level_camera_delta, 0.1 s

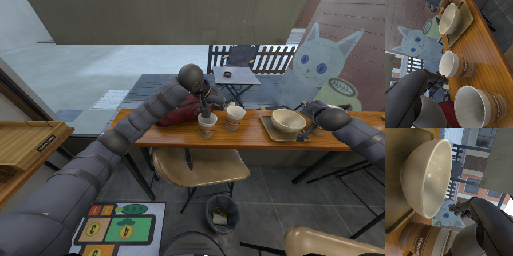R 560 381 442, 82 53 22, -26 0 97, 96, tips 15 -12 123, 21 105 124, 4 106 126, -13 107 122, -28 105 102. L 72 338 446, -14 91 40, -95 -1 -31, 96, tips 15 12 123, 21 -106 124, 4 -106 125, -13 -107 122, -28 -104 102. Base. Head 0 45. Camera 1494, 0 71 71, 100 0 0

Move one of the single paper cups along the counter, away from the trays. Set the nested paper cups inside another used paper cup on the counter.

R497498500500500500500t500500500i500500500m500500500r500500500l500500500 L497500500500500499500t500500500m500500500r500500500l500499500 B500500500
